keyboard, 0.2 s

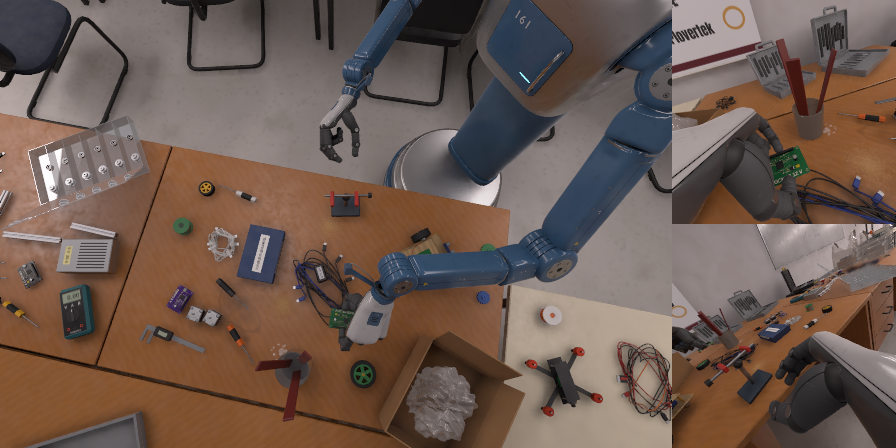R 33 1136 542, 30 50 -81, -94 0 -35, 40, tips 21 36 176, 34 97 178, 9 97 178, -15 57 94, -31 55 84. L 19 1085 -10, -37 93 5, 15 1 99, 29, tips 23 -32 157, 23 -101 158, 9 -64 89, -14 -61 79, -31 -59 72. Camera 1977, 0 97 25, 100 0 0

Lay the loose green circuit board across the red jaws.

L> d1 r26 w36 q1 x15
